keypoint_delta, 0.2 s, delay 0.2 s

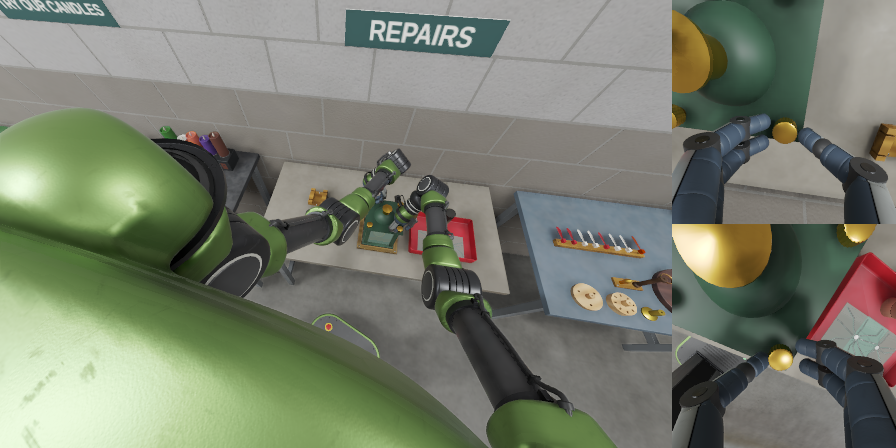R 265 814 425, 8 100 4, 91 -8 40, 27, tips 0 -23 145, 12 20 146, -12 22 147. L 160 813 568, 9 100 -1, -98 9 17, 28, tips 0 23 145, 12 -22 147, -12 -22 146. Base. Camera 1018, 0 88 48, 100 0 0

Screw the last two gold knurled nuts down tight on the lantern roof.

R509498495522499485440501531t500501500i500500500m500499500 L504498491507499467474500568t500499500i500500500m500501500
